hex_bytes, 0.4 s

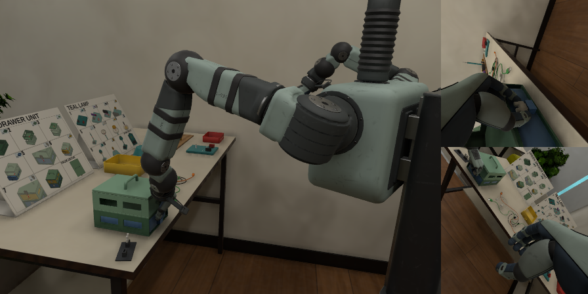R 258 228 1214, -1 100 0, -100 -1 8, 33, tips 13 17 104, 17 62 106, 3 62 105, -11 62 102. L -160 482 940, -38 91 16, -27 6 -96, 9, tips 14 -23 104, 13 -53 105, 5 -37 55, -9 -35 49. Base. Camera 1323, 1 27 96, 100 -4 0

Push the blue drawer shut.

80080080080080080098A800800800800800800800800800800800800800800800800800800D4681B8948237F575E824800800800800801807800800800
